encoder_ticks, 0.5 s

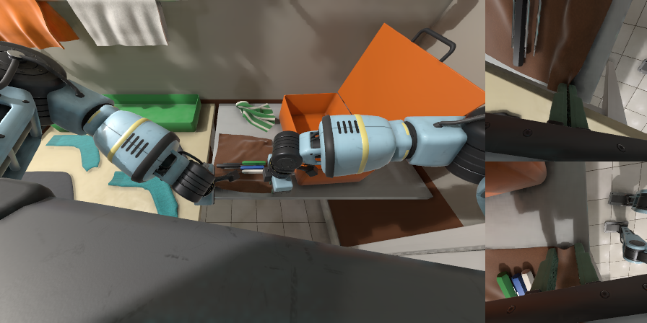R joints 114 20 -113 106 80 -68 164, 421 -57 794, 1 -1 -100, -97 -25 -1, 25. L joints 121 30 -129 132 47 -72 35, 385 152 798, 35 6 -93, -92 -17 -36, 2. Torso joints 415. Base. Head 9 57. Camera 178 11 1308, 53 9 -84, 16 -99 0
3341,2270,759,3254,2961,1274,3916,25,3419,2390,582,3551,2585,1232,2446,2,415,0,0,2048,2154,2699

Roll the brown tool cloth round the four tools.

3337,2270,759,3244,2961,1277,3907,16,3420,2390,583,3550,2586,1232,2446,0,415,0,0,2048,2153,2699
